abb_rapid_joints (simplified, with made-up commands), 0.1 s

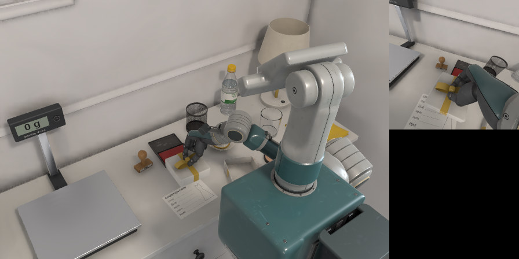R joints 18 33 -23 125 34 -79 52, 489 -71 106, 2 44 -90, 100 -4 0, 4, tips 15 32 124, 16 58 126, 6 45 63, -10 43 56, -22 42 51. Torso joints 748. Camera -224 409 965, 62 -44 -65, -56 -83 2
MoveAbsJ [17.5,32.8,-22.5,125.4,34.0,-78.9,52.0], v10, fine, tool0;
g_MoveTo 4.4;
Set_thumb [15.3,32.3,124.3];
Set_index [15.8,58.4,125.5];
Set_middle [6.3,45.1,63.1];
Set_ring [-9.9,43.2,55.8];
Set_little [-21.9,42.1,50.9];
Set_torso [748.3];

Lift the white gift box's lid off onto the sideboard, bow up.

MoveAbsJ [23.9,26.9,-28.4,119.3,33.2,-79.0,49.2], v300, fine, tool0;
g_MoveTo 0.0;
Set_thumb [16.3,42.6,121.5];
Set_index [17.7,48.3,122.5];
Set_middle [6.3,45.2,63.0];
Set_ring [-10.0,43.5,55.5];
Set_little [-21.5,42.2,51.1];
